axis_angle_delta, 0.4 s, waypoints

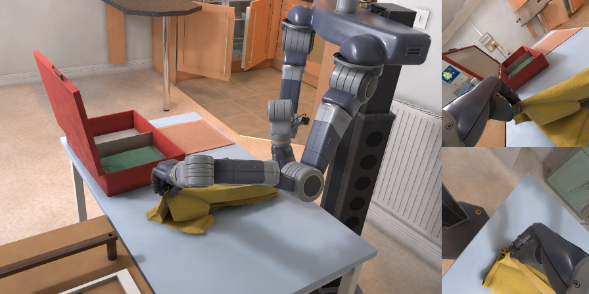R 216 132 65, 15 -37 -92, -33 86 -39, 0, tips 13 42 125, 22 52 126, 2 53 127, -13 47 121, -28 49 109. L 565 228 120, 11 -29 -95, -34 89 -31, 0, tips 15 -37 125, 20 -52 126, 5 -52 125, -13 -47 122, -28 -49 109. Base. Camera 654 1175 776, -20 -86 -48, -98 19 6

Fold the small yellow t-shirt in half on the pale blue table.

right position: -0.2 0.8 -1.0; rotation: -0.93 -0.37 0.00 3.5; thumb: 0.7 3.9 -2.0; index: -0.4 -2.3 -1.1; middle: 0.3 -1.3 -0.7; ring: 0.0 0.0 0.0; little: 0.0 0.0 0.0
left position: -0.5 1.8 -1.8; rotation: -0.73 -0.65 0.22 0.1; gripper: 0.0; thumb: 0.5 -3.8 -1.9; index: -0.1 2.1 -1.0; middle: 0.0 1.0 -0.6; ring: 0.0 0.0 0.0; little: 0.0 0.0 0.0
base: 0.0 0.0 0.0
